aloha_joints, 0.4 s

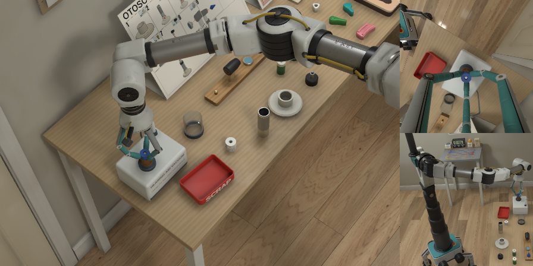R joints 75 41 -84 51 -97 80 -134, 665 -336 916, 0 0 -100, 81 -58 0, 20, tips 0 -16 199, 13 8 199, -15 9 199. Torso joints 463. Base. Camera 362 588 2350, 9 -57 -82, -99 -8 -6
[1.315, 0.708, -1.464, 0.889, -1.689, 1.400, -2.339, 0.12, 0.000, -0.016, 0.199, 0.013, 0.008, 0.199, -0.015, 0.009, 0.199, 0.463, 0.000, 0.000, 0.000]

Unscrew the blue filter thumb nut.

[1.320, 0.704, -1.472, 0.883, -1.684, 1.400, -2.898, 0.12, 0.000, -0.018, 0.199, 0.014, 0.009, 0.199, -0.016, 0.009, 0.199, 0.463, 0.000, 0.000, 0.000]
